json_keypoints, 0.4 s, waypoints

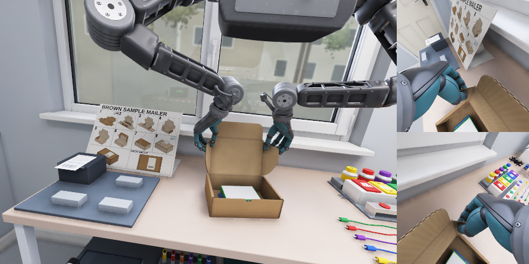R 67 -86 1008, 8 35 -93, 45 -85 -28, 5, tips 15 35 124, 21 53 125, 4 57 125, -13 63 122. L 20 148 1009, 23 -29 -93, -6 -96 28, 0, tips 15 -39 122, 20 -52 123, 4 -56 124, -12 -60 122. Base. Camera -611 145 1230, 96 7 -27, 10 -99 9
{"right": {"points": [57.2, -128.5, 1120.2, 61.7, -75.5, 1011.9, 73.1, -96.8, 1004.9], "thumb": [14.7, 34.8, 123.9], "index": [20.6, 52.8, 125.0], "middle": [3.6, 57.1, 125.5], "ring": [-13.0, 63.3, 122.2]}, "left": {"points": [-7.9, 183.1, 1120.4, 19.5, 138.7, 1011.9, 20.7, 158.3, 1006.1], "thumb": [14.9, -38.6, 122.4], "index": [20.1, -51.8, 122.6], "middle": [3.8, -56.4, 123.5], "ring": [-12.2, -60.0, 121.9]}, "base": [0.0, 0.0, 0.000]}

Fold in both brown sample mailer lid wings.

{"right": {"points": [41.6, -117.6, 1115.5, 51.6, -63.3, 1008.1, 60.7, -86.8, 1000.4], "thumb": [14.9, 35.8, 124.9], "index": [20.6, 57.4, 125.6], "middle": [4.5, 57.5, 125.4], "ring": [-12.0, 56.7, 121.0]}, "left": {"points": [-17.7, 167.6, 1115.4, 14.8, 125.3, 1007.4, 13.4, 144.4, 1001.4], "thumb": [15.9, -47.7, 119.4], "index": [19.9, -48.9, 121.5], "middle": [4.0, -54.0, 122.7], "ring": [-11.9, -56.7, 120.9]}}
